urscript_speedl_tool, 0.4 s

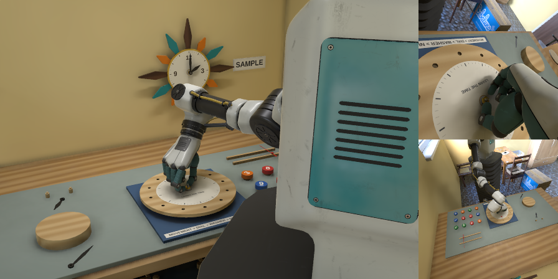R -62 549 1034, 0 100 0, -50 0 -87, 6, tips 17 32 106, 18 63 108, 6 43 74, -10 40 66, -22 39 60. Base. Camera 590, 0 37 93, 100 0 0

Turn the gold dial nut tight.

speedl(in_tool([0.002, -0.001, 0.000, 0.00, 0.00, 0.00]), a=5)
rq_move(239)
set_thumb([0.000, 0.000, 0.003])
set_index([0.000, 0.000, 0.000])
set_middle([0.000, 0.000, 0.000])
set_ring([0.000, 0.000, 0.000])
set_little([0.000, 0.000, 0.000])
set_base([0.000, 0.000, 0.000])
